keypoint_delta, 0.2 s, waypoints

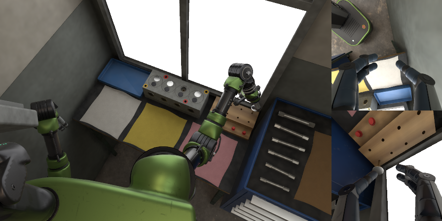R 319 1097 562, 18 97 14, -57 -2 82, 41, tips 0 -30 146, 12 28 146, -12 29 146. L -560 1033 462, 0 100 0, -69 0 72, 40, tips 0 29 146, 12 -28 147, -12 -28 147. Base. Camera 1247, -6 90 44, 100 7 0

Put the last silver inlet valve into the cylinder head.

R523507492501499494499499504t500500500i500500500m500500500 L500500500503500497497500503t500500500i500500500m500500500 B500500500
